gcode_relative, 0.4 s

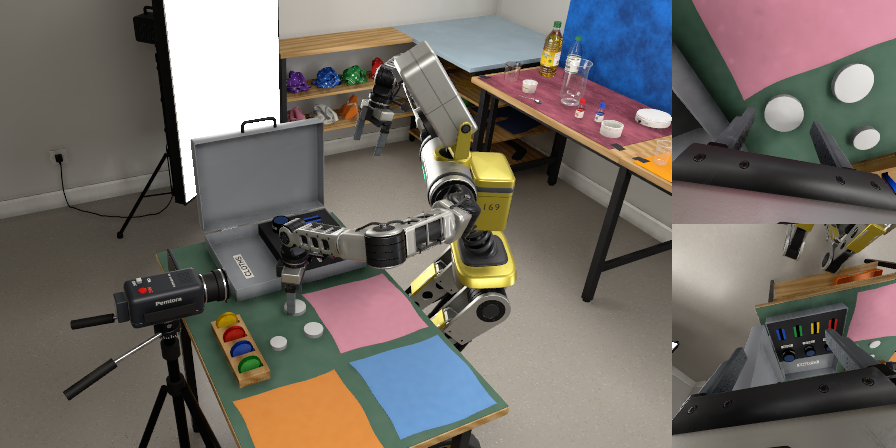R 267 -176 283, 22 13 -97, -49 87 0, 110. L 455 265 37, 0 0 -100, 13 99 0, 77. Base. Camera 350 1597 1130, 0 -84 -54, -100 -2 3

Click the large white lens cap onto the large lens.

T2 G91 G1 X-0.4 Y-0.5 Z-17.1 A0.4 B0.3 C0.0 S71.9
